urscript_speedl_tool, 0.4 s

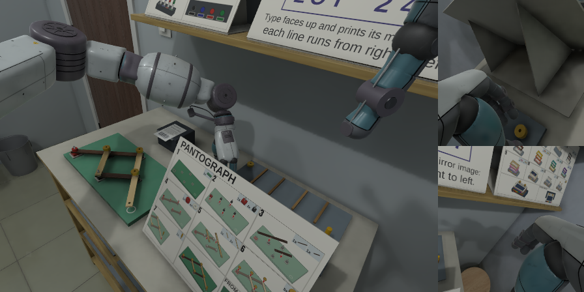R 192 87 174, 0 100 -1, 100 0 7, 119, tips 21 -14 152, 30 130 154, 6 130 155. L 41 534 583, -1 100 0, -33 0 94, 35, tips 22 -30 153, 34 -86 154, 9 -86 154. Base. Camera 609, 3 58 81, 100 -6 0

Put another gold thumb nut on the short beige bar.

speedl(in_tool([0.000, 0.000, 0.000, 0.00, 0.00, 0.00]), a=5) # right
rq_move(0) # right
set_thumb([0.000, 0.000, 0.000]) # right
set_index([0.000, 0.000, 0.000]) # right
set_middle([0.000, 0.000, 0.000]) # right
speedl(in_tool([0.000, -0.014, 0.009, 0.00, 0.00, -0.21]), a=5) # left
rq_move(181) # left
set_thumb([0.000, 0.000, 0.000]) # left
set_index([0.000, 0.000, 0.000]) # left
set_middle([0.000, 0.000, 0.000]) # left
set_base([0.000, 0.000, 0.000])
